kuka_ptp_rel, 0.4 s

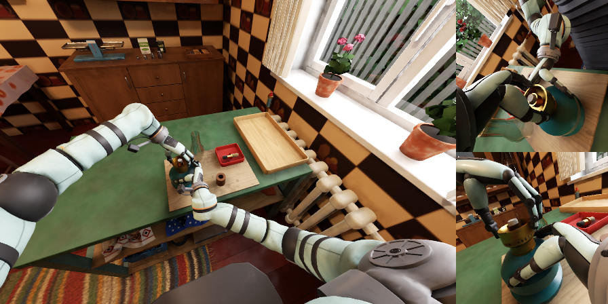R joints 26 12 -43 98 -26 -64 153, 539 -15 812, 68 61 -40, 69 -71 10, 81, tips 14 -15 102, 18 89 104, 3 90 105. L joints 83 25 -65 53 141 -93 -53, 540 -9 866, 0 -1 -100, 47 88 -1, 54, tips 14 -5 104, 18 -72 105, 3 -72 105. Torso joints 206. Base. Camera 151 -39 1327, 62 -26 -74, -33 -94 5

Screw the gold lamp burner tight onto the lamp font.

R: GRIP(76.4)
R: SET_thumb({thumb_x 0.0, thumb_y 1.3, thumb_z 0.1})
L: PTP_REL {A1 -2.53, A2 10.67, A3 -4.10, A4 21.42, A5 -19.28, A6 27.48, A7 27.31}
L: GRIP(66.6)
L: SET_thumb({thumb_x -0.7, thumb_y 7.4, thumb_z 0.0})
L: SET_index({index_x -0.1, index_y -6.4, index_z 0.0})
L: SET_middle({middle_x -0.1, middle_y -6.3, middle_z 0.1})
